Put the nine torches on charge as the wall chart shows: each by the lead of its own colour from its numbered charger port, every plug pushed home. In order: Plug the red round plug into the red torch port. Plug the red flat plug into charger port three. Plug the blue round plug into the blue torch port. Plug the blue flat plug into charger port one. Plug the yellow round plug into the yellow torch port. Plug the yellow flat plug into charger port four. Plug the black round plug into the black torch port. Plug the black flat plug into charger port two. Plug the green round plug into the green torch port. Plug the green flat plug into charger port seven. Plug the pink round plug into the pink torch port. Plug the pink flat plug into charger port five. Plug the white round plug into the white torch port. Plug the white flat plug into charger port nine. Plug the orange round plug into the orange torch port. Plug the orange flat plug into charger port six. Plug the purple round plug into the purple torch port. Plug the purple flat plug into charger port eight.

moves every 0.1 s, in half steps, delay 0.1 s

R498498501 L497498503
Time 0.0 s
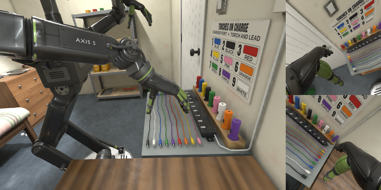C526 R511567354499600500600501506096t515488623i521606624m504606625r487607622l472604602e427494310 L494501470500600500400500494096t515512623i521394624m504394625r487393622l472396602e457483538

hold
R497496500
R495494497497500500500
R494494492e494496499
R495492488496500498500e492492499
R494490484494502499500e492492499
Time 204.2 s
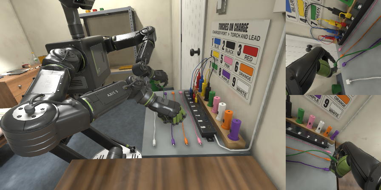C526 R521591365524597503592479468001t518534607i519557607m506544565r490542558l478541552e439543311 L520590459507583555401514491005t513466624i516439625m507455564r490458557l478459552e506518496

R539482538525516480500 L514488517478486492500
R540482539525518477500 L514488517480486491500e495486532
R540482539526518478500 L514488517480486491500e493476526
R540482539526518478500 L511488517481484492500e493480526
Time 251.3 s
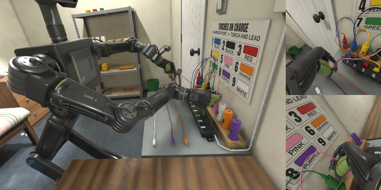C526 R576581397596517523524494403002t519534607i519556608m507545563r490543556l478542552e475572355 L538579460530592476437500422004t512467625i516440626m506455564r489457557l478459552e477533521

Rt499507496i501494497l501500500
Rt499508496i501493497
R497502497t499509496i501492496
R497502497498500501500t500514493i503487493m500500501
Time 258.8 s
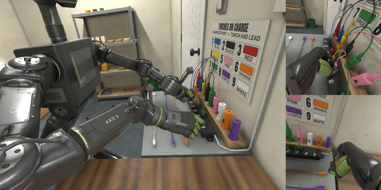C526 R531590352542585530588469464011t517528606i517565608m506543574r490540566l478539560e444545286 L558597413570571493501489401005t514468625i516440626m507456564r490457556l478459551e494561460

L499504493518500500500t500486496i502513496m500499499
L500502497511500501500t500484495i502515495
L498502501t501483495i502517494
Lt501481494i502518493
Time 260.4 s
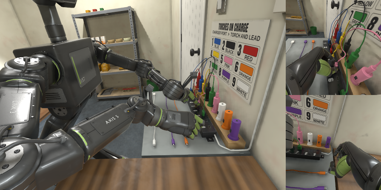C526 R531590352542585530588469464011t517528606i517565608m506543574r490540566l478539560e444545286 L559597412569573501501501400004t513467625i518442626m507455563r490457556l478459551e494559454

L500516503t507458478i506538477
L500520503t507457478m500499499
L500522503t508458478
L500524503
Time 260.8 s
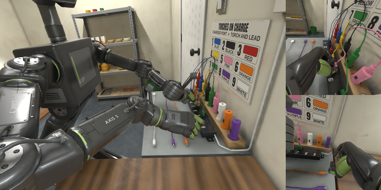C526 R531590352542585530588469464011t517528606i517565608m506543574r490540566l478539560e444545286 L559598412569572501501501400003t512467625i517442625m507455563r490457556l478459551e494560453

L500522503
L500524503
L500524503
hold
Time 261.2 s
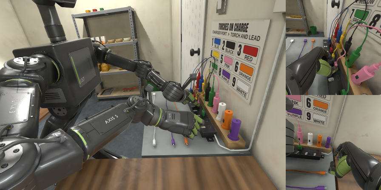C526 R531590353542585530588469464011t517528606i517565608m506543574r490540566l478539560e444545286 L559599412569572501501500400003t514465624i516441626m507455563r490457556l478459551e494560453

hold
hold
R498500501497500503500 L500514503t502478492i503522491
R495502504495500504500 L500508503t499500500i500501500
R489506506493498504500 L500506503t500502500i501498500
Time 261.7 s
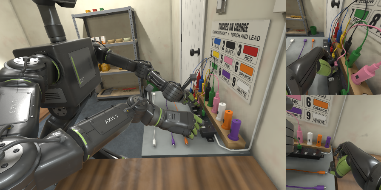C526 R531590352542586529588469465011t517528606i517565608m506543574r490540566l478539560e444545286 L559600412569572501500501400003t514466624i515440626m507455563r490457556l478459551e494561453

R485506507491498505500 L497502503500500503500t500504500i500496500
R481506508489498506500 L486490501501502507500t500506499i500494499m500500502r500501502l500501502
R481504508491498508500 L473482502502504512500t500506500m500502506r500501504l500501504e507488512
R481504508491496508500 L462474508503508516500t500503500i499498500m500501504l500501503e516468526
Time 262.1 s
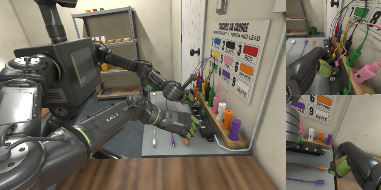C526 R528592353537590524590471468011t517528606i517565608m506543574r490540566l478539560e445545286 L557599412566575500499501400011t515471624i516435625m507455564r490458557l478459552e494561454

R481506508489496506500 L458474519505514519500i499501500m500501508r500501506l501502503e526442538
R482506507489498506500 L459478531512518518500t500499500m500502504l501502503e527428545
R482508507492498506500 L460486543520520518500m500502504r500501505l501501503e521432545
R482506507492498506500 L460488549523522515500m499500502r500500502e514442545
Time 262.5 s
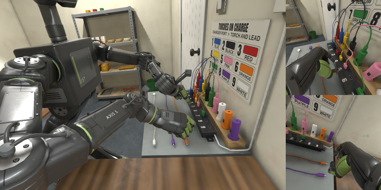C526 R524594354532593519592473472011t517528606i517565608m506543574r490540566l478539560e446544287 L548595416556583500488508401012t515473624i515434625m507457571r490459564l478462557e498550462

R482506507489496506500 L461488550523522515500r500500502l501500502e510444544
R482506507489496506500 L461486550521522516500e506448542
R481508508489498506500 L460486549521524516500m500499502e501456543
R481506508489498506500 L461486547521524516500l500499501e497466541
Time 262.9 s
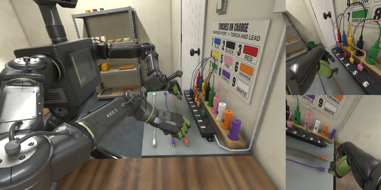C526 R520596355528595513594476476011t517528606i517565608m506543574r490540566l478539560e447544287 L540593427548588505470522407012t515472624i515434625m506457573r490459566l479462559e501538471

R482506507491498508500 L461488547522524518500e496466539
R484506506492498506500 L461488547522524518500e495466541
R482508507489496506500 L460488546521524516500e493468542
R481506508489496506500 L463488543521524516500
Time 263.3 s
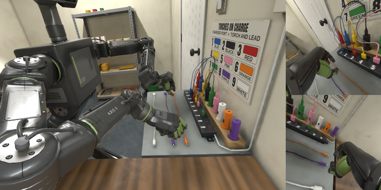C526 R517598356523597507595479479011t517528606i517565608m506543574r490540566l478539560e449544289 L531591437538592512451531419012t515472624i515434625m506457574r490459566l479461560e500531480

R481508508491498508500 L465492539522524518500
R484506506492498506500 L469496531521522519500e494468515
R484506506491498505500 L472498526522520521500e497458500
R482508507489498506500 L473498524524520519500e498462504
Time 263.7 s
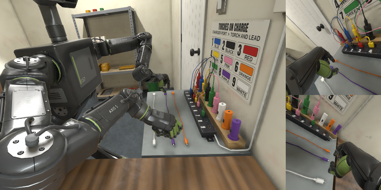C526 R513600357518598501597482482011t517528606i517565608m506543574r490540566l478539560e451545290 L524590445529593521433536434012t515472624i515434625m506457574r490459566l479461560e498524487

R479510507491496508500 L471498524522520521500e495476507
R482506507491496508500 L472498526522520521500
R482508507489498506500 L471500524522520521500
R482506507491498505500 L472498523521522519500
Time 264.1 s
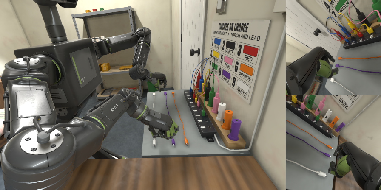C526 R509602358513599494598486486011t517528606i517565608m506543574r490540566l478539560e454545292 L518590451519592534419534452012t515472624i515434625m506457574r490459566l479461560e498518488

R481508505492498506500 L471500524522522521500
R482506507491498508500 L471500524524520519500
R482506507489496506500 L471500524524520519500
R482508507489496506500 L472500523521520519500
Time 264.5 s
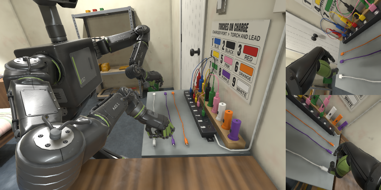C526 R505604359508599487599490488011t517528606i517565608m506543574r490540566l478539560e456546294 L512590457513588547409529471012t515472624i515434625m506457574r490459566l479461560e497515490

R481508505489498506500 L472502523521520519500e497482500
R482508507491498508500 L475510526522522521500
R482508507492498506500 L482522528522522518500
R482508507491498505500e516498513 L490542532522522518500e502524506
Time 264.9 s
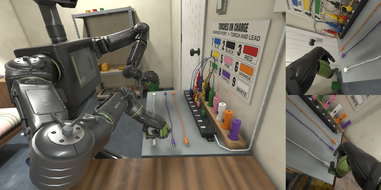C526 R502606360504598481599494491011t517528606i517565608m506543574r490540566l478539560e459547296 L506592463509580559402518490012t515472624i515434625m506457574r490459566l479461560e496512490

R482508507489496506500e516498513 L495554532521522516500
R487504506492498506500 L500548528517518512500
R488504502495498504500 L501536520512512508500
R493500501 L498518510505506503500
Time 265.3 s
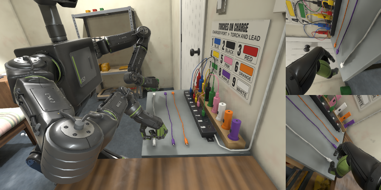C526 R498607361500597475600498493011t517528606i517565608m506543574r490540566l478539560e462547299 L506602469510572569401508507012t515472624i515434625m506457574r490459566l479461560e497517490

R496500501498500501500
hold
L498498501500500500500
hold
R499504498 L498504501
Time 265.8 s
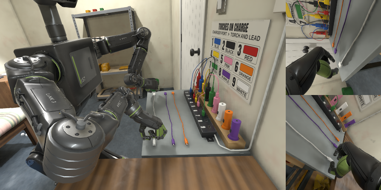C526 R498608361500597474600499493011t517528606i517565608m506543574r490540566l478539560e463548300 L506603470511571570401507509012t515472624i515434625m506457574r490459566l479461560e497518490

R499510498 L500512500
R497518500 L500522500
R497522500 L498526501
R497518500 L498522501
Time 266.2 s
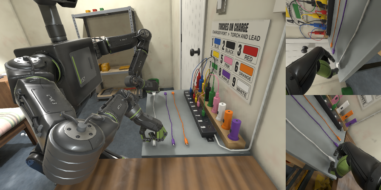C526 R498611361500597474600499493011t517528606i517565608m506543574r490540566l478539560e462549300 L506607470511571570401507508012t515472624i515434625m506457574r490459566l479461560e497521489

R497512500 L497514500
R498506501 L497508500
R498504501500500500500 Lt505500501
Lt506500501
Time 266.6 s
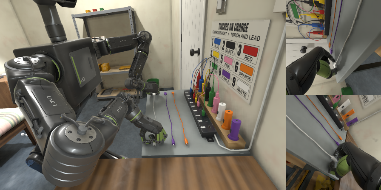C526 R498613360500597474600498493011t517528606i518565607m506543574r490540566l478539560e462551300 L506609470511571570401507508011t511471624i515434625m506457574r490459566l479461560e498523489

hold
Rt500505501i500496501 Lt506495500i501505500
Lt505495500
Rt500504500i500495500 Lt504495500
Rt501502500i501495500 L498506504t504495500i501507500
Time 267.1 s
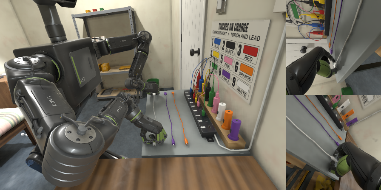C526 R498613361500597474600498493006t517532607i518563608m506543574r490540566l478539560e462551300 L506609470511571570401507508009t511469624i515435626m506457574r490459566l479461560e498523488

Ri501495500 Lt504495500
Rt500502500 Lt504494500i501508499
Rt500502500i500496501 Lt504499500i501505499
Rt501499500i499500500 Lt504495498i502509497m500500499r500500499l500500499
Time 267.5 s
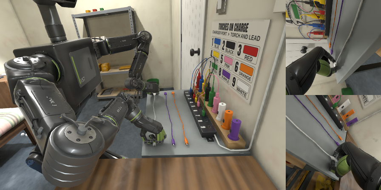C526 R498613360500597474600498493002t517534606i519558607m506543574r490540566l478539560e462551300 L507609470512571570401508509005t512467625i515437627m506456574r490459566l479461560e498523488

Rt501501499i500498499m500500499r500500499l501501498 Lt504491497i502514496m500500497r500500497l500500497
Rt501504498i501496498m500500497r500500497 Lt504488496i502516495l501500497
Rl501500497 Lt504489497i503515495m500500497r500500497
Rt501505498i501495498m500500497r500500497l501500497 Lm500500497r500500497l501499497
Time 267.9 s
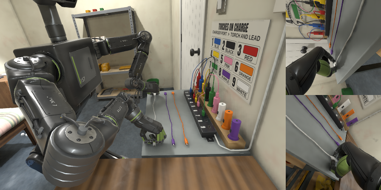C526 R498613360500597474600498493001t517534605i519557606m506543572r490540564l479540558e462551300 L507609470512571570401508509003t512465624i515438626m506456572r490460564l479461557e498523488

Rm500500497r500500497 Lm500500497
Rm500500497r500500497l500500498 Lm500500497r500500497l500500498
R496500501m500500497r500500497l500500498 L493504504t503490497m500500497r500499497l500500498
R496490501 L494496502
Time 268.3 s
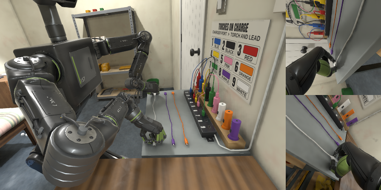C526 R498613360500597474600498493000t518535605i519557606m506543568r490540561l479539555e462551300 L507609470512570570401508509003t513465624i515438626m506456568r490460560l479460554e498523488

R497480503i501494498m500500497r500501497l500501498 L494484502m500500497r500499497l500499498
R499466506t500504499i501495499l500501498 L496470498e497474503
R498460507t500502500i500497500m500500497 L498460494t501493498i500510497m500500497r500499498l500499498e496470501
R498464507t500501500i500498499m500501499r500502499l500501499 L498462494t501496499i500507498m500499498l500499499e496470501
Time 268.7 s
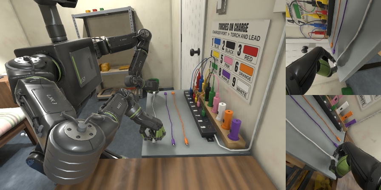C526 R498608361500597474600498493000t518535606i519557608m506543565r490541558l479540553e462549300 L506605470511571570401507509004t513466624i516439626m506456565r490458557l478459552e497521489

R499472506t500502499m500501501r500501500l500500501 L498470494t501495499m500500501r500499501l500500501
R499482506r500501501 L499482496r500500502
Rm500500502 Ll501501502
R497496500 L498498501
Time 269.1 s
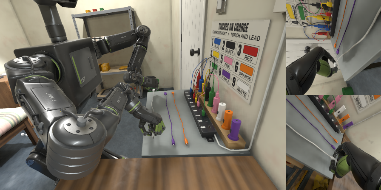C526 R498604362500597474600498493002t517534606i519557607m506544565r490542558l478541553e464547301 L506600469511571570401507509005t513468624i516440626m506456565r490458558l478459553e497516490

hold
R499498498
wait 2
L499500498
hold
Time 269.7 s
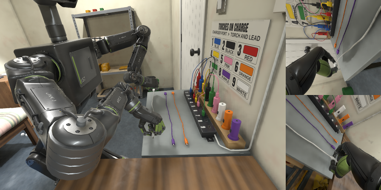C526 R498603362500597474600498493001t517534606i519557607m506544566r490542558l478540553e464547300 L506600469511571570401507508005t513468624i516440626m506456566r490458559l479460553e497516490

hold
hold
R495486504503502497500t500503498i500497498 L495486497t501491498i501508498m500500501
R496474508508506494500i501496498m500500499e503490500 L489474493500498500500i501509498m500499500l500500499
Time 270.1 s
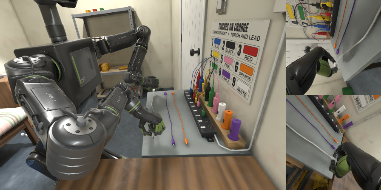C526 R498603362500597474600498493001t517534606i519557607m506544566r490542558l478540553e464547300 L506600468511571570401507508005t513468624i516440626m506456566r490458559l479460553e497516489

R502462512512510490500t500504498r500500499l500501499e503488497 L488464489496496498500m500499499r500500499l500499499
R510456515517512486500t500504499m500501498e502490496 L493460485493494498500
R525462511522514482500 L504468486488492495500
R539472509525516480500 L514478489484488493500
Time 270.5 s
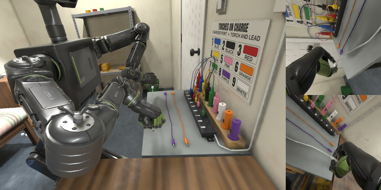C526 R500596365507599484598491485001t517535606i519557607m506545565r490542558l478541552e464545300 L505593466510573567400508505005t513467624i515440626m507455565r490458558l478459552e496512490

R546480509525518480500 L520486489481486492500t501491497m500500499r499499499l500500499
R548480508525518480500 L522488489481484492500
R548480508526516478500 L521488491480484491500
R548482508525516477500 L520486489478486492500
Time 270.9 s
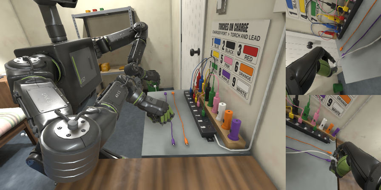C526 R510591367521598501593480470001t517535606i519557607m506545564r490542558l478541552e462546299 L509590463507582557401514493005t512467624i515440626m507455564r490457557l478459552e494511494

R548482508525518477500e500510503 L520488489478486492500
R546480509526518478500e502510506 L520488489480486491500
R546480509526516478500e502514509 L520488489480486491500
R546482509526516478500e502520512 L518488490480484491500
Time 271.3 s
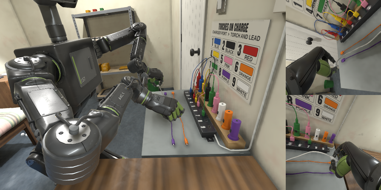C526 R522587369537592515584473454001t517535606i519557607m506545564r490542558l478541552e462549300 L514588460507589544404517480005t512467624i515440626m507455564r490457557l478459552e492511499

R546482509526518478500e506518513 L519488492480484491500
R548484508526518478500 L518488490480486491500
R547484510523518478500 L520490489478486492500
R547482510523518478500 L520488489478486492500e494498508
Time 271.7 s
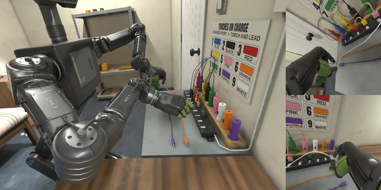C526 R533584371554581526573471438001t517535606i519557607m506545564r490542558l478541552e463553302 L518586457508595531408519466005t512467624i515440626m507455564r490457557l478459552e490511502

R547482510526516478500m500500499r499501499l501500499 L519488492481484492500
R546484509526516478500 L518488490481484492500
R546484509526518478500t501504498i500495498 L518490488480486491500
R547482510526518478500e515520534 L520490489480486491500
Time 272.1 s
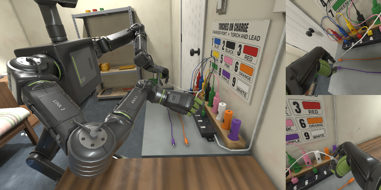C526 R544580374569566531560474424001t517535606i519557607m506545563r490543557l478541552e465558307 L523584454510598517413517453005t512467624i515440626m507455564r490457557l478459552e489511504

R547484510525518480500e518516537 L518490490480486491500
R547484510523518478500i501496498e517518540 L518488490478486492500
R546484512525518477500e517520543 L518488488478486492500
R547484513526516478500 L518490490480484491500
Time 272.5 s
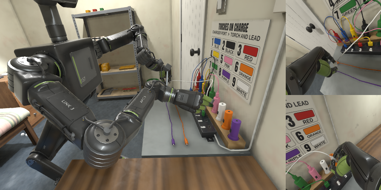C526 R556576376582548532545480413001t517535606i519557608m506545563r489543557l478541552e469562315 L527583451515599502420514442005t512467624i515440626m507455564r490457557l478459552e488513506

R550486513526516478500t501505498i501494497r500500499e513528557 L518490490480484491500
R551490515525516480500t501504498i501495497e508536566 L517490489480486491500
R551502521522516482500t501505498e504542580 L518488488480486491500
R547514526519514485500t500506497i501494496e506534583 L518490488481486492500
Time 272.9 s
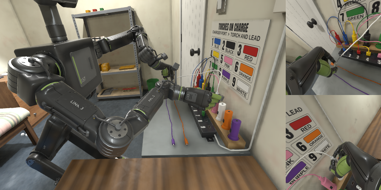C526 R568573379592528528532492406001t518534606i519556608m506545563r490543556l478541551e471568327 L532581449522597489428509432005t512467624i515440626m507455564r490457557l478459552e488514507

R537520524514510489500t500507497i501493496 L517490489481486492500
R525520515509506492500t500508496i501492495 L515490490481486492500
R511516507505504496500t501509496i502491495 L512490490485488494500
R501510502t501507497i501493496m500500499l500500499 L506494492489492496500
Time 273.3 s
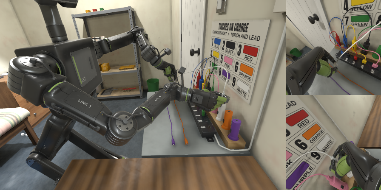C526 R576577383595519524525498403001t517535606i519556607m506545563r490543556l478541551e473572341 L536579446528593478435502424005t512467624i515440626m507455564r490457557l478459552e487516508

Rt501504499i501495498 L502496496
Rt501503499i501496498 Lt500491498i502509497
Rm500500501l500500501
hold
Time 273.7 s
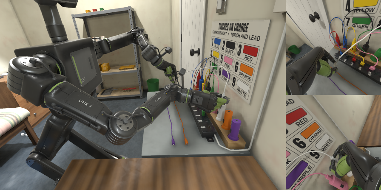C526 R576578383595519524524499403001t518535606i519557608m506545562r490543556l478541551e473573342 L537579446530592476437500422005t512467624i516440626m507455564r490457557l478459552e487516508

R497498497
hold
L497496497
L496496495t503491498
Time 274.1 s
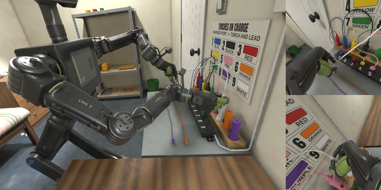C526 R576579383595519524524499403001t518534606i519557608m506545563r490543556l478541551e473573342 L537579446530592476437500422004t510467624i516440626m507455564r490457557l478459552e487516508

hold
hold
L499498498
hold
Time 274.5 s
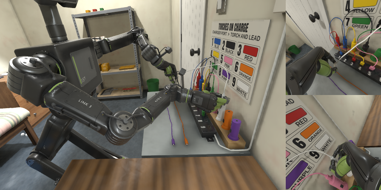C526 R576579383595519524524499403001t518534606i519557608m506545563r490543556l478541551e473573342 L537578445530592476437500422005t511467624i516440626m507455564r490457557l478459552e488516508

R499500498502500496500
R497508497504500492500
R496512498505500491500 Lt503490497i500508498
R496508498
R497504497
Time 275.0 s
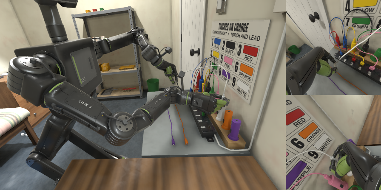C526 R576580383596514524524500403001t518534606i519557608m506545563r490543556l478541551e472574342 L537578445530592476437500422005t511467624i516440626m507455564r490457557l478459552e488516508

R497504497497500500500e495508504
R497506497494500499500e495508507
R497506500494500499500e497506505
R499506498496500498500t500505498i501495497e498504504
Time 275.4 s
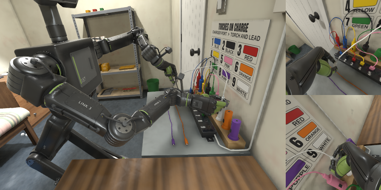C526 R576581383596514524524498403001t518534606i519556608m506545563r490543556l478541551e471576343 L537578445530592476437500422004t512466624i515439626m507455564r490457557l478459552e488516508

R499506498t500506498i501494497
Rt500507497i501493496l501500500
Rm500500499
Rt500508497i501491495
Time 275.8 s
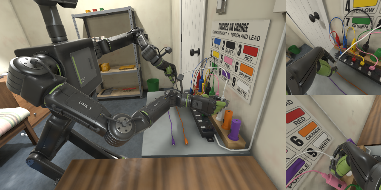C526 R576582383596513524524496403001t518535606i519556607m506545563r490543556l478541551e471576344 L537578445530592476437500422004t512466624i515439626m507455564r490457557l478459552e488517508

R497504497498500501500t500514493i502487491m501500500 Lt502492498i502510497
R497506497497500500500t501518490i503483488
R497508497494500499500i504483488
R496514495492500499500i503482487
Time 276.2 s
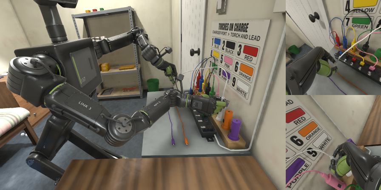C526 R576582383596513524524494403000t518536606i520556607m507545563r490543556l478542551e471576344 L537578445530592476437500422004t512466624i516439626m507455564r490457557l478459552e488517508

R496518495489500499500
R496524495489500499500
R496524495492500499500e492510509
R496524495493500501500e492512509
